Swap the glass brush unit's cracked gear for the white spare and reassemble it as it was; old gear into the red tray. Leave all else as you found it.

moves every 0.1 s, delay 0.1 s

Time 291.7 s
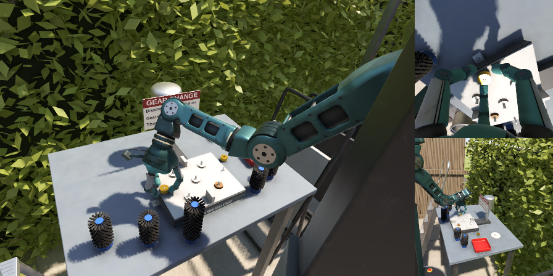C535 R478640384501600501547499588036t500475652i522513652m475514652e544580368

R514501473m501500500
R483500474i501500500
R473498502
R487501529i494497498
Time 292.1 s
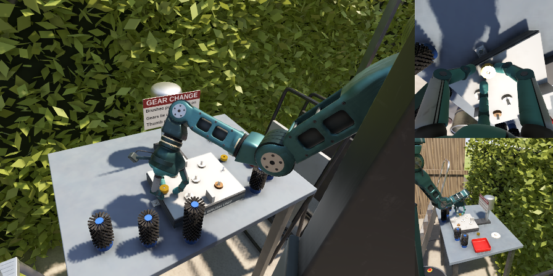C535 R480640379500600500547500588037t500474652i525515653m478513652e545582365

R515501522i498499499
R532500495i499500500
R514500474
R484500474
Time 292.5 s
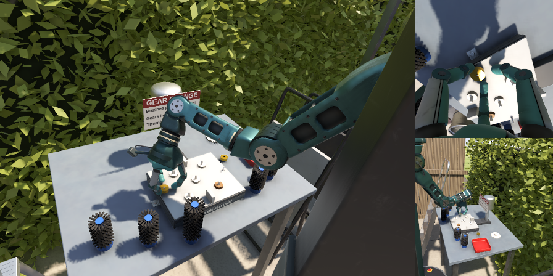C535 R483640384500600500547500588038t500470653i522513652m478513652e549584365

R473498502t500501500i499500500m500500501
R487501529i495497498
R515501522
R532500495m503498499
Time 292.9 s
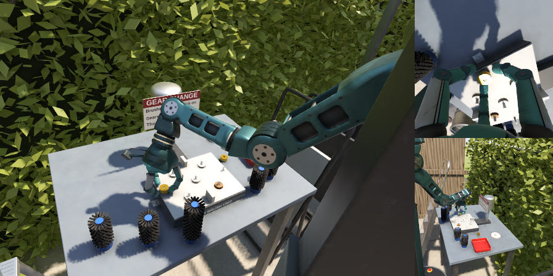C535 R478640384501600501547499588038t500474652i523513652m475515653e544581367

R514500474
R483500474i500500501
R473499502
R485501529i495497499
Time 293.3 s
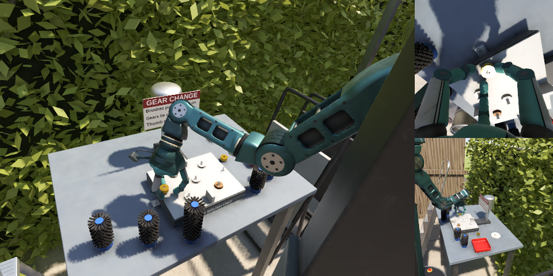C535 R481640379499600501547500588039t500473653i527516653m478513653e547584364

R501501521
R511500496
R513499486
R507498492
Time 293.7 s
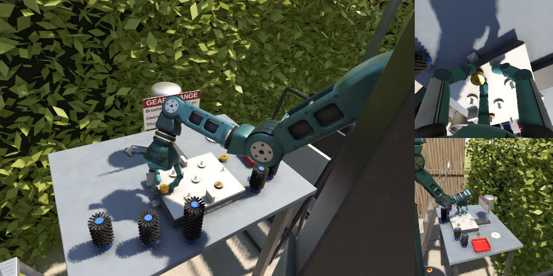C535 R479641385500600500547500588036t500474652i523513653m477513653e545582367

Ri501500500
hold
hold
hold
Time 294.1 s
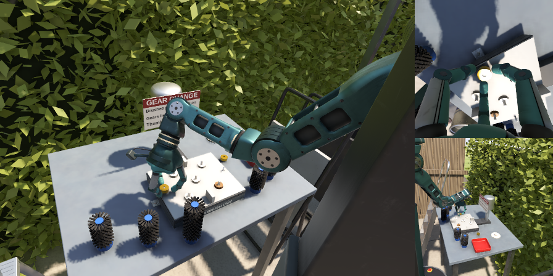C535 R481640382500600501547500588036t500474652i523513653m477513653e547583365

hold
R500499499
hold
hold
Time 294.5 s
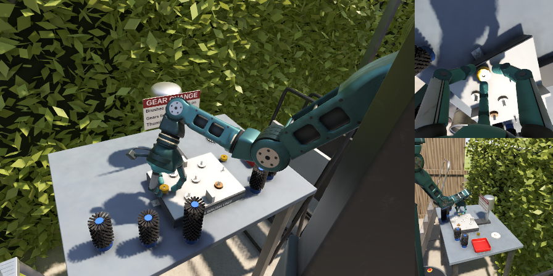C535 R481640383500600500547500588036t500474652i523513653m477513653e547583366

hold
hold
R493500511
R490500519
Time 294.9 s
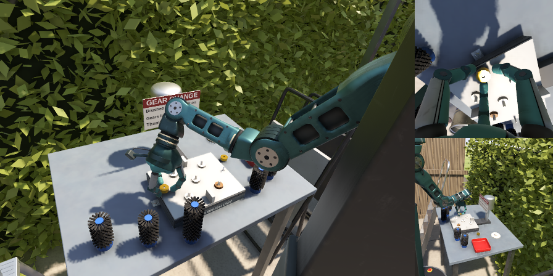C535 R481640383500600500547500588036t500474652i523513653m477513653e547583366

R510499507
R530500486
R513501471
R484501473
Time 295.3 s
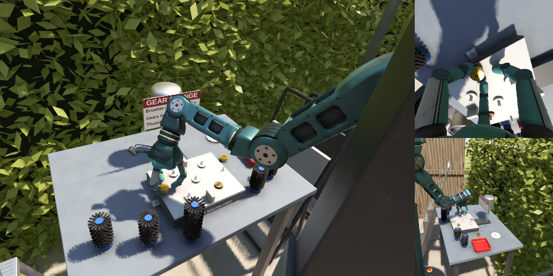C535 R483640384499600500547500588039t500469654i523513653m477513653e549584366

R474498503
R488500531i495497499
R515501523i498499499
R532500495
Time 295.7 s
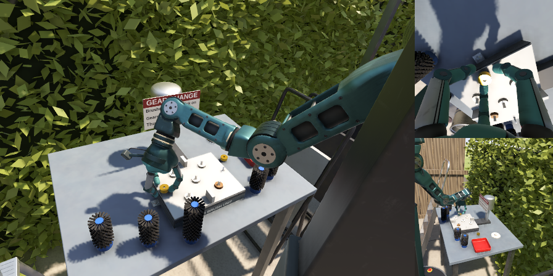C535 R478640384501600501547499588039t500474652i524514653m474515653e543580368

R514500473
R484501473
R473499503
R487501531
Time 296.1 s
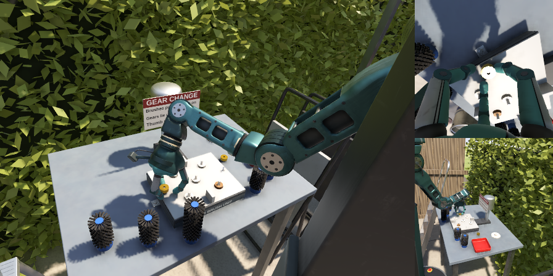C535 R481640379500600501547500588039t500473653i527516653m477513653e547584364

R515501523
R533500495
R514500473
R484500473
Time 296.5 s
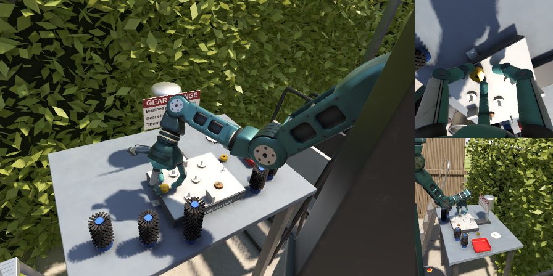C535 R483640385500600500547500588040t500469654i523513652m477513653e549584366

R474499503
R488502531
R515501523i499499500
R533500494
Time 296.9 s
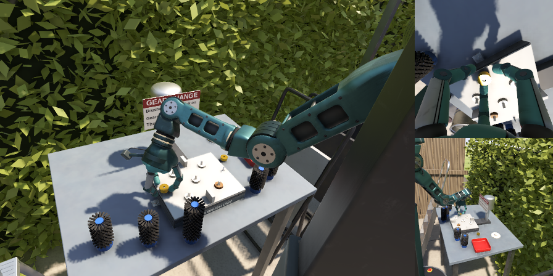C535 R478640385501600501547499588039t500474652i523513652m474515653e543580368

R514500473
R483500473
R473499503
R488502531
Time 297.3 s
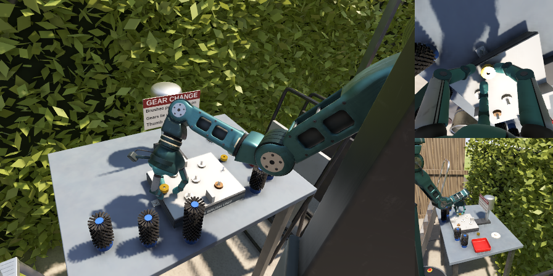C535 R481639379499600501547500588039t500473653i527515653m477513653e547584364

R516501523
R533500494
R514500473
R483500473
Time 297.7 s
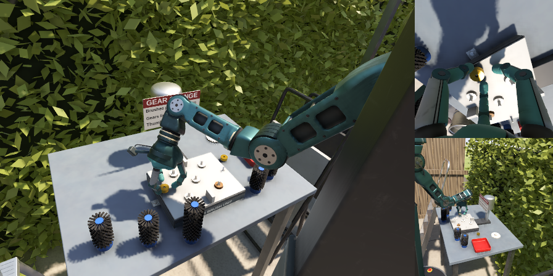C535 R483640385500600500547500588040t500469654i523513653m477513653e549584366

R473499503
R486502532i496498499
R502501522
R512500495
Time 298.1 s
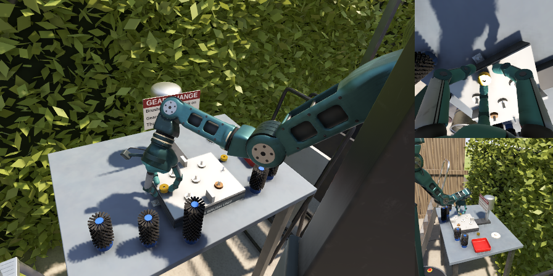C535 R478640385501600501547499588040t500474652i523513653m473515653e543580368

R513499485
R507498491
hold
hold
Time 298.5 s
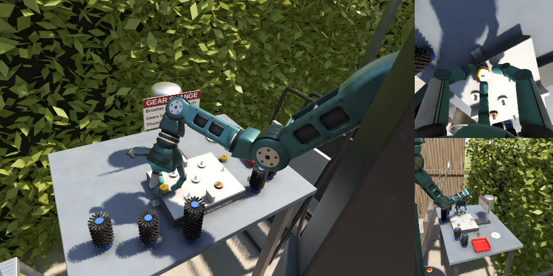C535 R481639383500600501547500588036t500474652i523513652m477513653e547583366

hold
hold
R501500499t500505500i496497500m505497500
R501501499
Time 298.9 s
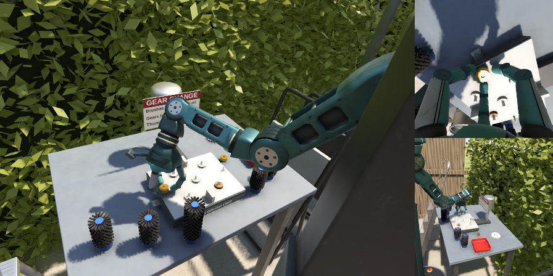C535 R481640383500600500547500588036t500474652i523513652m477513653e547583366

R500502499t500505500i496497500
Rt500505500i495497500m505497500
Rt500501500m505497500
Rt500503499i496498498m504498498
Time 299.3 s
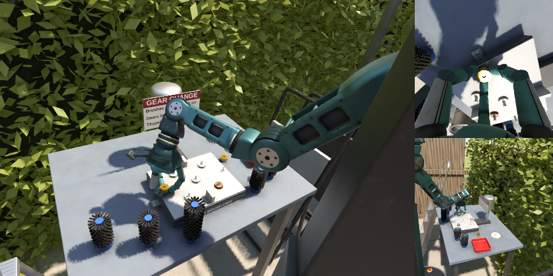C535 R481640382500600500547500588025t500479653i518511653m482510653e547583365

Rt500509496i490494494m511494494
R500501500500499500500t500515493i483490490m517490489
R500499500500492500500t500515492i481489489m518489489
R500498501500485500500t500514493
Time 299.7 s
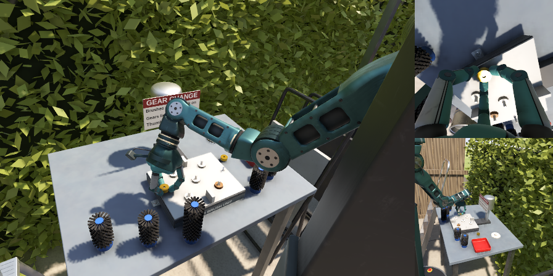C535 R481640382500600500546500589022t500481652i517510652m484509652e547583365

R499497501500482500500
R499497501500483500500
R500497500500489500500
hold
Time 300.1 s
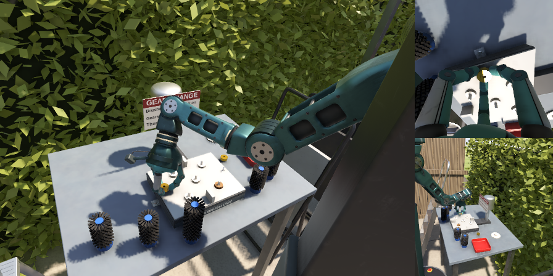C535 R481640383500600500525500597022t500481652i517510652m484509652e543580367

R500499500500499500500
hold
R500498500
R499489499500501500500
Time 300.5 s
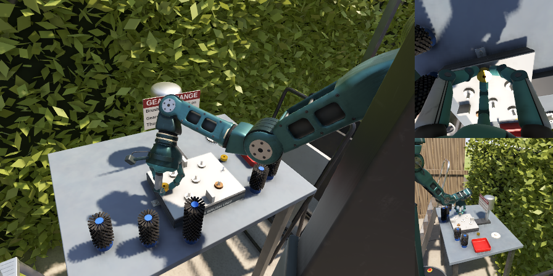C535 R481639383500600500521500598022t500481652i517510652m484509652e542580368

R496480497500503500500
R489488492500509500500
R482501486500515500500
R478509483500517501500
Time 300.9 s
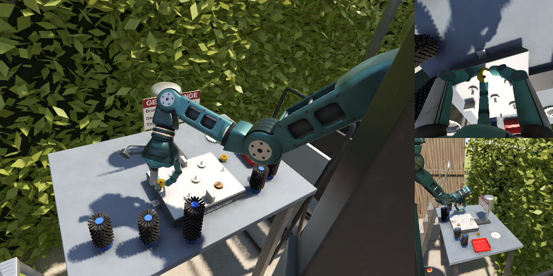C535 R478635380500600500530500595022t500481652i517510652m484509652e542580367

R477510483501518501500
R478512483501518501500
R479514483500517501500
R485522488500512501500
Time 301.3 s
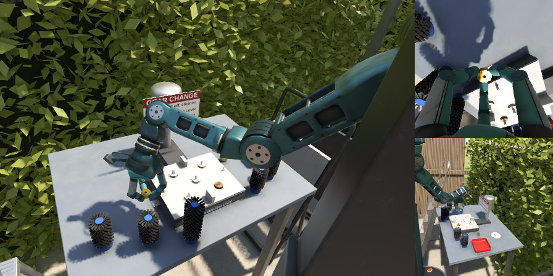C535 R468639373500600501553499585022t500481652i517510652m484509652e539579363

R492529493501507501500
R497527497501503501500
R499519500
R500510500
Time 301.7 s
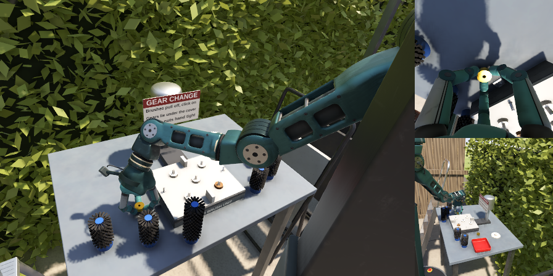C535 R464650370500600502561499579022t500481652i517510652m484509652e536578361

R501503500500500500500
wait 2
Rt500510495i486491492m513493493
R500500500t500503499i495497498m505497498
Rt500499500i501500500m499500500
Rt500499500
Rt500498500i501501500m499501500
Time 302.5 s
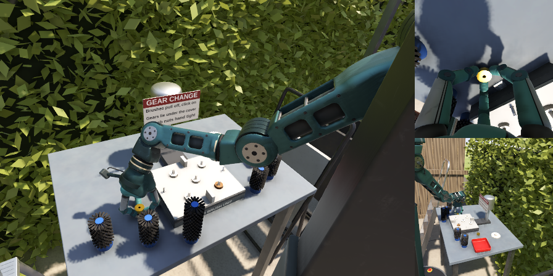C535 R464651370499600502562499579025t500479652i519511652m483510652e536577361

Rt500498500i502501500m498501500
Rt500494500i505503500m494503500
R500500500t500487500i510506500m488507500
R500497500t500479500i513507500m481511500
R500492500t500477499i513507500m479512499
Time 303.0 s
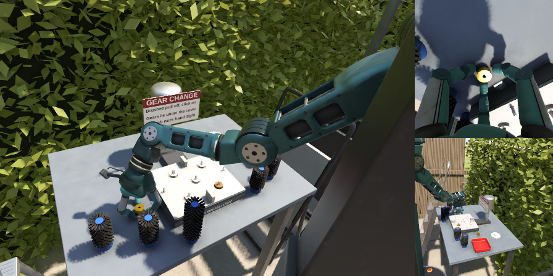C535 R465651370499600502561499579043t500469652i526515653m475514652e536577361

R502482500500501500500t500490500m490506500
R505473501500503501500t500500501m498501501
R515471504500507503500m503498501
R527473505500512504500
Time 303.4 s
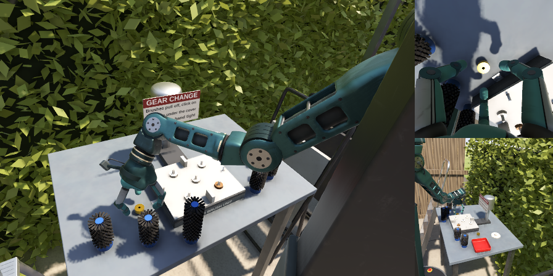C535 R466643371498600502564500577070t500456652i536521653m462522652e539580360

R535477507501516505500t500501500
R538479507502518506500
R538481507502518506500
R537482507502518505500
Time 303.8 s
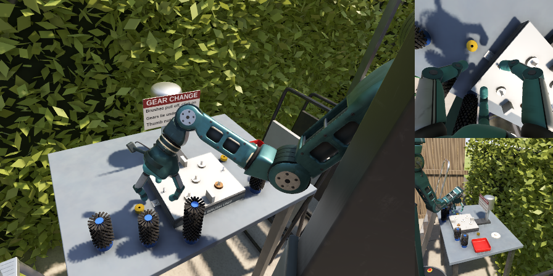C535 R480633373490599505580504560068t500458653i536521653m464521653e556590356

R536482507503518505500
R536482507503518505500
R537481506503518505500
R537481507504518505500
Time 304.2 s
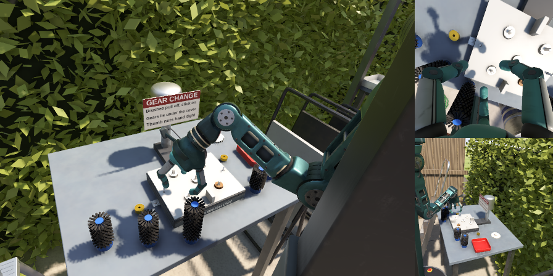C535 R498624376484598513593510535068t500458653i536521653m464521653e577596348

R537482507505518504500
R535483506505518504500
R529485505504515503500
R522488504503512502500
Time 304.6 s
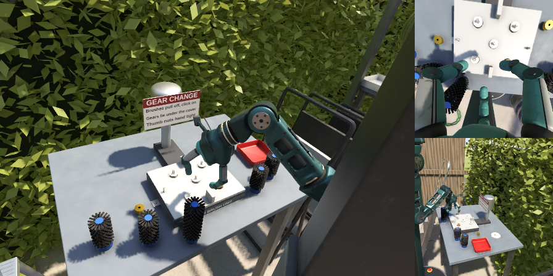C535 R511617379483596523598515513068t500458653i536521653m464521653e588597342

R513494503
R504498501501502500500
hold
R499500500
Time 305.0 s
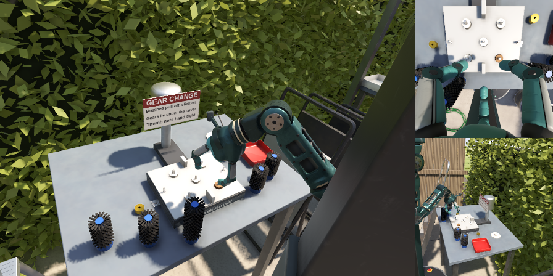C535 R516615380483595526599516506068t500458653i536521653m464521653e593597340

hold
hold
hold
R500500499
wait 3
R500502500
R500508500e500508500
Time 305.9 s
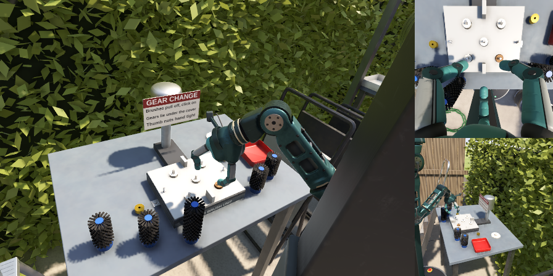C535 R515615379483595526599516506068t500458653i536521653m464521653e593597340

R500516500e499517500
R501523500e500522500
R500525500e501522499
R500525500e501522499
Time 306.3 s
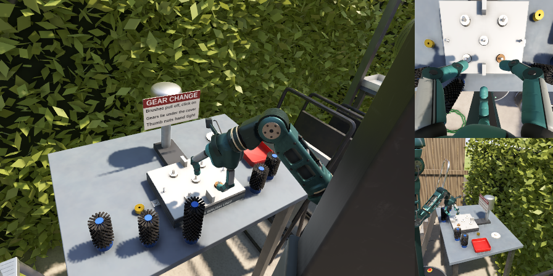C535 R516621379483595526599516506068t500458653i536521653m464521653e593603340

R500520500e498522501
R500512500e497517501
hold
R500500500
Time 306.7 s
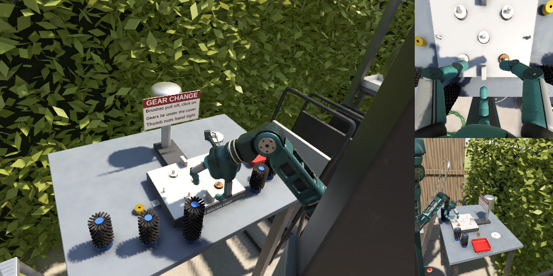C535 R516630379483595526599516506068t500458653i536521653m464521653e593611340

hold
hold
hold
R500510500t500505500i496497500m505497500
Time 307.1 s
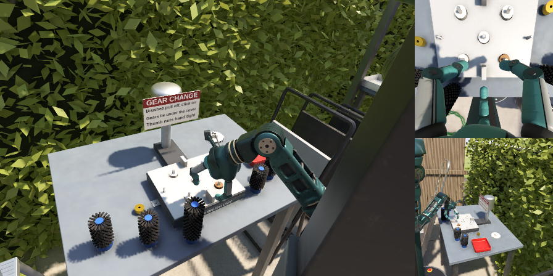C535 R516630379483595526599516506068t500458653i536521653m464521653e593611340

R500520500
R500523500t500505500i496497500m505497500
R501520500t500506500i495497500m505497500
R500513500t500505500m505497500
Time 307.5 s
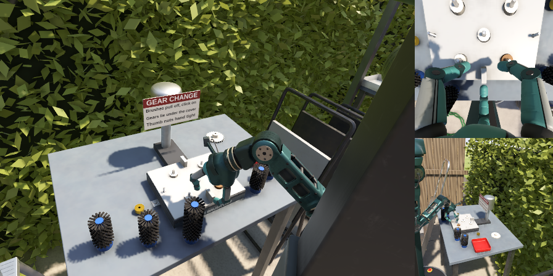C535 R515636379484595526599516506058t500462653i533519653m468518653e596611338

R500505500t500505500i495497500m505497500
Rt500505500i495497500m505497500
Rt500505500i495497500m501500500
Rt500505500i495497500
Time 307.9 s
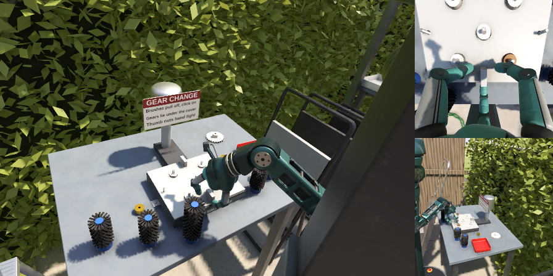C535 R516639379483595526599516506046t500469653i527516653m473515653e598611337

Rt500505500i495497500
Rt500505500i495497500
Rt500505500i495497500
Rt500505500i495497500
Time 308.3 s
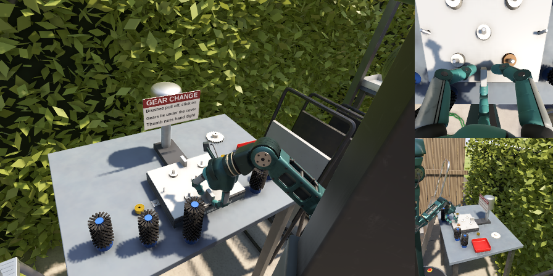C535 R516639379483595526599516506037t500475653i521512653m473516653e598611337

Rt500505500i495497500
Rt500505500i495497500
Rt500505500i495497500
Rt500505500i495497500
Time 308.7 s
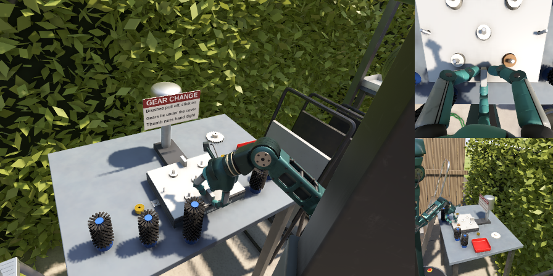C535 R516639379483595526599516506029t500482653i515509653m473516653e598611337

Rt500505500i495497500
Rt500506497i492495495m509495497
Rt500518489i477487483m525486488
Rt500529480i465480468m537479476
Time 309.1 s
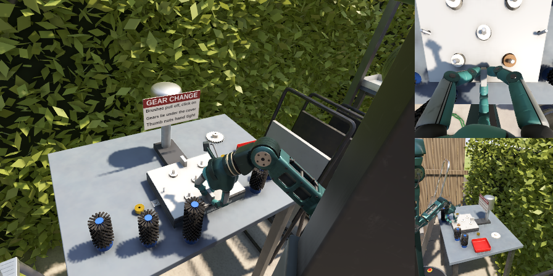C535 R516639379483595526599516506022t500486653i512507653m474515652e598611337

Rt500529480i465480468m536479475
R500499500500500500500t500523486i471483477m529484484
Rt500521487i473484479m526485486
hold
Ri473484478
R500498500503500502500
R500496500505500503500
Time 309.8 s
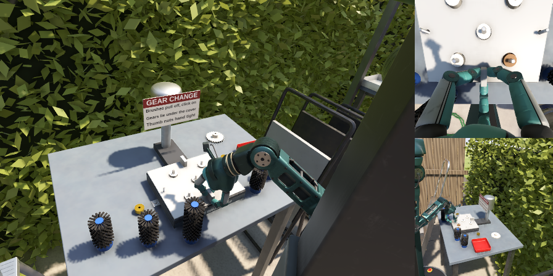C535 R516639379484595526599515506019t500487652i511506652m476514651e597611337

R500494500505500503500
R500492500504500503500
R500487501t500525484i470481474m530483482
R500482501t500527482i467479470m534481479
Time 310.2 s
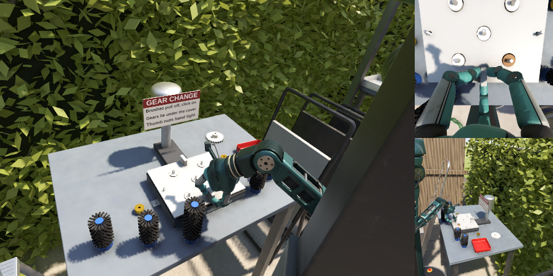C535 R516638379481593531598518507019t500487652i511506652m476514651e600611337

R499481501t500530479i464478465m537479475
R499482501i464478465
R500489500i464478465
R501494499i464478465
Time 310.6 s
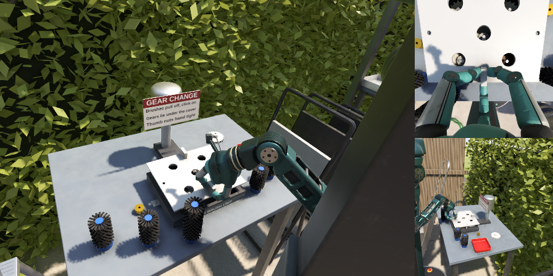C535 R515631379480593531598519507019t500487652i511506652m477514651e598611338

R501497499i464478465
Ri464478465
R498499500502500501500i464477465
R488499499i464477465
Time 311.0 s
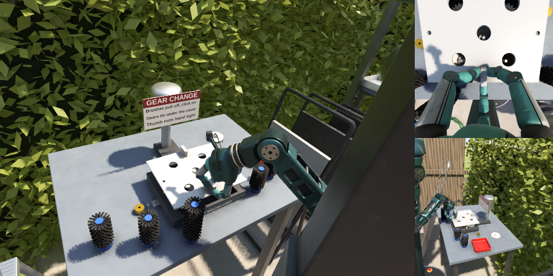C535 R516629379480593532598519507019t500487652i511506652m477514651e597611338

R476499498i464477465m536479476
R463498496t501530479i464477465
R454498496t501530479i465477465
R450498496500500500500t501530479i465477465
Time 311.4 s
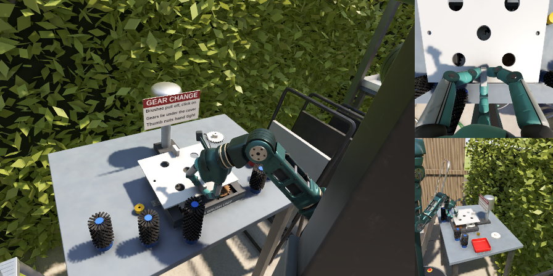C535 R506630379480593532598519507019t500487652i511506652m477514651e589612342

R450498495t501530479i465477465
R450498495t501530479i465477465
R450498495t501530479i465477465
R450498496t501530479i465477465
